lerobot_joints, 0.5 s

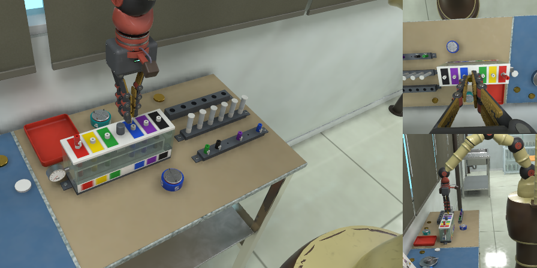R joints -21 25 26 82 0 46 12, 616 225 202, -1 0 -100, -16 99 0, 9. Torso joints 262. Camera 0 447 782, 59 -41 -69, -43 -89 16
{"j1.pos": -21.0, "j2.pos": 25.3, "j3.pos": 26.2, "j4.pos": 82.3, "j5.pos": -0.1, "j6.pos": 46.3, "j7.pos": 11.7, "grip.pos": 7, "t1.pos": 261.7}

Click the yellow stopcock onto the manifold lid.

{"j1.pos": -27.1, "j2.pos": 30.6, "j3.pos": 24.6, "j4.pos": 76.5, "j5.pos": 0.6, "j6.pos": 48.2, "j7.pos": 17.4, "grip.pos": 2, "t1.pos": 261.6}
